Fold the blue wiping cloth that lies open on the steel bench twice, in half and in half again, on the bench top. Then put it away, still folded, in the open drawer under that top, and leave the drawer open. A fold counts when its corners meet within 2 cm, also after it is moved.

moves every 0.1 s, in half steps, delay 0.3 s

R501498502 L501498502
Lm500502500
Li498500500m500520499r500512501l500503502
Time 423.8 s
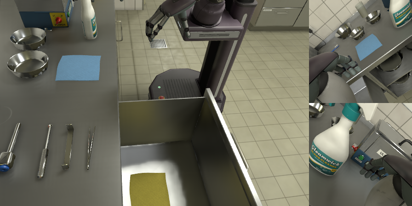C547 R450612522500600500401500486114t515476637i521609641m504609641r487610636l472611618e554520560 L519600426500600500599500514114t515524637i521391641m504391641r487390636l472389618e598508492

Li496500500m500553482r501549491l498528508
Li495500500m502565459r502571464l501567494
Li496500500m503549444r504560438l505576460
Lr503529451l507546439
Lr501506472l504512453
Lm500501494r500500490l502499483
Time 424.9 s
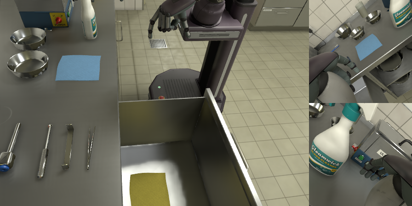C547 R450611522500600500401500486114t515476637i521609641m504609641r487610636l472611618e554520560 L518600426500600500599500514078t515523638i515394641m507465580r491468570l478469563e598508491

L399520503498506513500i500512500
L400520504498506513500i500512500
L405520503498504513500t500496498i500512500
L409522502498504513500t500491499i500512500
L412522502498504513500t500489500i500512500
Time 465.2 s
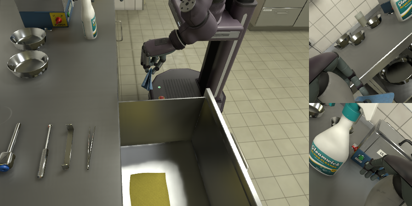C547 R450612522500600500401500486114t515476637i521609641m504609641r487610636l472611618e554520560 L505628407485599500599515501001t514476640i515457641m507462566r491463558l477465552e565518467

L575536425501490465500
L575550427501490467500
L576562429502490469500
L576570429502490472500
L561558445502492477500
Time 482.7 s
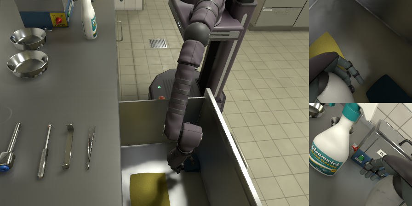C547 R450612522500600500401500486114t515476637i521609641m504609641r487610636l472611618e554520560 L546722370552585502585448504031t515491640i515425641m507465580r491468570l478469562e544601435

L495454488
L499476496
hold
hold
hold
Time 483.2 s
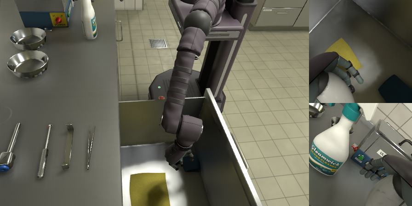C547 R450612522500600500401500486114t515476637i521609641m504609641r487610636l472611618e554520560 L544709366552586502585448504031t515491640i515425641m507465580r491468570l478469562e543593434

L513508509t500495500i500506500
L523518517500498497500t500489500i500512500
L531526521t500489500i500512500
L531528521500500497500i500505500
L530530519500500497500t500494500i500505500
L527530519t500500499i500505499m500500499r500500499
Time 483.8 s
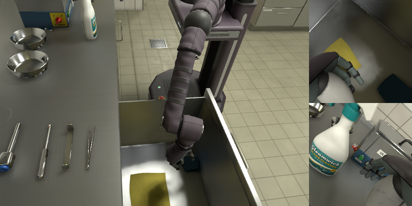C547 R450612522500600500401500486114t515476637i521609641m504609641r487610636l472611618e554520560 L545710367552585502585448504024t515487640i515431641m507465580r491468570l478469562e543592434

L523530517500500497500t500497500i500503500m500500501r500501500
L522530516t500497499i500503499m500501500r500500499
L519530513t501493499i501506498m500500498r500499498l500499498
L518528511t500499500i500502500m499500500r500499500l500499500
L515528508499500498500t500497500i500504499m500500499r500500499l500500499
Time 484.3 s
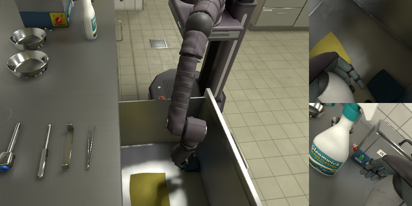C547 R450612522500600500401500486114t515476637i521609641m504609641r487610636l472611618e554520560 L551716370554584503584446504011t515478639i515441640m507465579r491468570l478469562e545594434

L512530508t500502501i499496501m500500502r500501502l500500502
L508534506
L507534505l500500501
L505532503
L505524503
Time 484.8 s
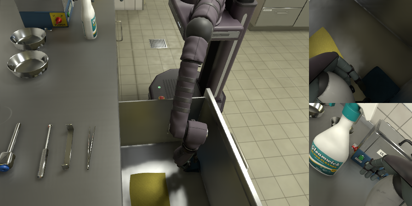C547 R450612522500600500401500486114t515476637i521609641m504609641r487610636l472611618e554520560 L555723373555583503583445504004t515474639i515444639m507465579r491468569l478468562e546599434

L497514500500500503500
L490504495498500507500
L478500490499500511500
L473498487499500514500i500500501
L468498485500500516500
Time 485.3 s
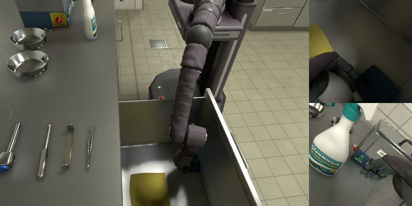C547 R450612522500600500401500486114t515476637i521609641m504609641r487610636l472611618e554520560 L555730373555584503584445504007t515475640i515441640m507465580r491468570l478468563e548606434

L470496486499500514500
L468496488499500514500
L465496488499500514500
L468498488499500514500
L470498489498500513500
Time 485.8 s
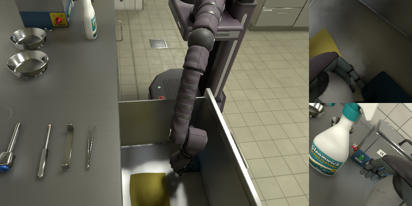C547 R450612522500600500401500486114t515476637i521609641m504609641r487610636l472611618e554520560 L550730370547588503588453504007t515475640i515440641m507465580r491468570l478468563e550609434

L477498491498500510500
L483496496
L492488499
L497478503500500503500
L498464501e492466494
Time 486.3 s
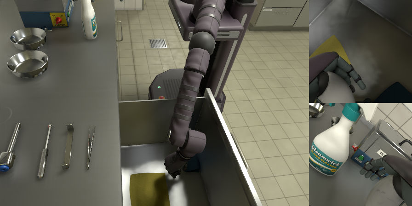C547 R450612522500600500401500486114t515476637i521609641m504609641r487610636l472611618e554520560 L542731367539592502592461505007t515475640i515440641m507465580r491468570l478468563e551613434

L500458503e491460492
L499448498e491454492
L500444497
L499434493
L498432491
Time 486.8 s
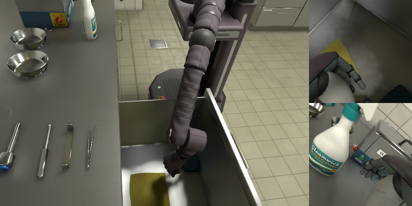C547 R450611522500600500401500486114t515476637i521609641m504609641r487610636l472611618e554520560 L541726367537593502593463505007t515475640i515440641m507465580r491468570l478468563e550608434

L496448493
hold
hold
hold
hold
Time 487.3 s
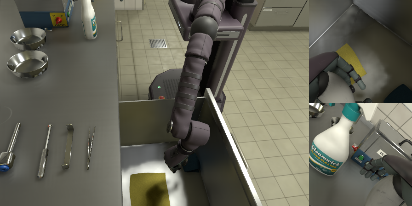C547 R450612522500600500401500486114t515476637i521609641m504609641r487610636l472611618e554520560 L540713365537593501593463505007t515475640i515440641m507465580r491468570l478468563e549595432

L524512516501500492500
L545526527501500483500
L557540535500500479500
L554542532500500479500
L545542527501500483500
L540542521500500484500
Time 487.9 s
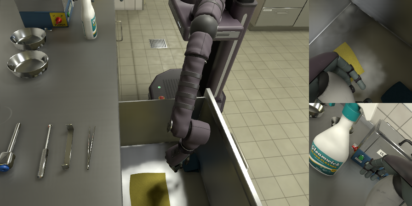C547 R450612522500600500401500486114t515476637i521609641m504609641r487610636l472611618e554520560 L543715367541591502591459505007t515475640i515440641m507465580r491468570l478468563e549595432

L533542517500500487500
L526542512501500489500
L517528507
hold
hold
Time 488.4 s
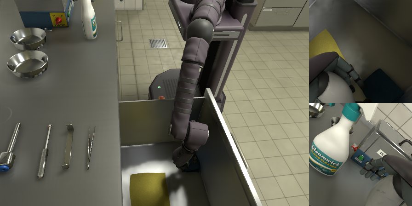C547 R450612522500600500401500486114t515476637i521609641m504609641r487610636l472611618e554520560 L554725372553585503585447504007t515475640i515440641m507465580r491468570l478468563e547602434

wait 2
L500498500
L501502502
L501506502
L500510503
L500510503
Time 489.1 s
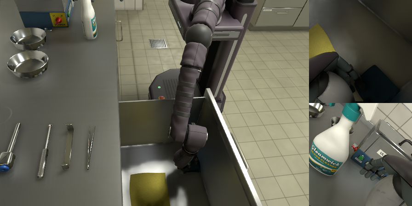C547 R450612522500600500401500486114t515476637i521609641m504609641r487610636l472611618e554520560 L556728373555584503584445504007t515475640i515440641m507465580r491468570l478468563e547605434

L500510503
L501508502i500499500
L501510502
L501496502
L503494503i499495501
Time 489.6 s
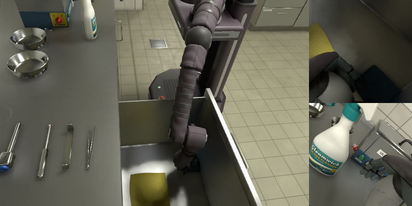C547 R450612522500600500401500486114t515476637i521609641m504609641r487610636l472611618e554520560 L556730373555584503584445504007t515475640i515442640m507465580r491468570l478468563e547607435

Li499494502
Li499495501
hold
Li499495502
hold
